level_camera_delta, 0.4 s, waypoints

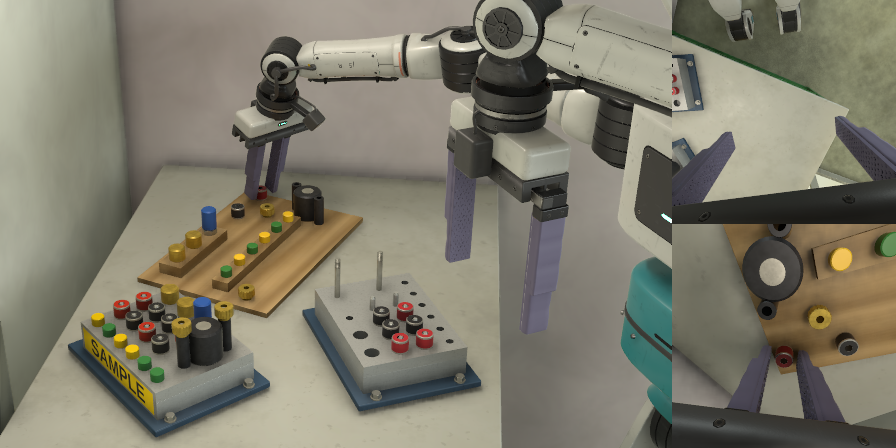R -120 862 1736, -17 97 20, -77 0 -64, 33. L 155 550 909, 0 100 0, 40 0 -91, 128. Base. Camera 894, 0 47 88, 100 -1 0

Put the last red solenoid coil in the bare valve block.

R500504500500500500479 L500500500 B500500500
